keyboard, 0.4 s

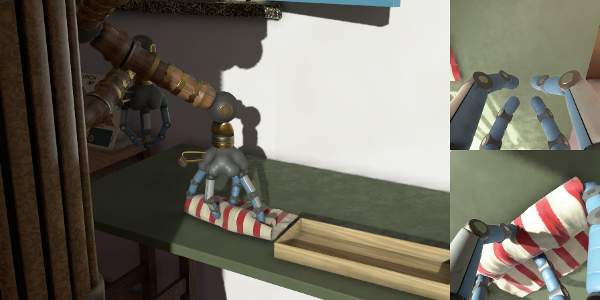R -7 632 1441, 0 100 0, 55 0 83, 45, tips 0 -32 180, 117 0 177, -2 33 181, -117 1 177. L -246 516 1695, 0 100 0, -98 0 -21, 35, tips 0 27 179, 27 0 179, 0 -27 179, -28 0 179. Base. Camera 675, 0 31 95, 100 1 0

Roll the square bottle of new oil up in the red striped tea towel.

R> a2 s2 k5 j4 x15 L> x1
